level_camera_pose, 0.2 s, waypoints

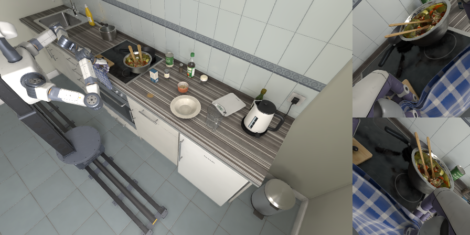R -555 864 1104, 0 100 0, 55 0 83, 0, tips 14 44 123, 16 58 125, 4 56 125, -13 51 122, -28 53 109. L -695 863 1228, 0 100 0, -76 0 -65, 0, tips 16 -43 123, 23 -56 127, 4 -52 124, -12 -48 122, -28 -50 109. Base. Camera 1928, 1 80 60, 100 -1 0
R361716526500600500555500583000t500500500i500500500m500500500r500500500l500500500 L326716557500600500424500435000t500500500i500500500m500500500r500500500l500500500 B500500500

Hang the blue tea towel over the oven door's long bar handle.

Rt506529483i503480491m501491496 Lt504469482i496523490m501507496 B492537507
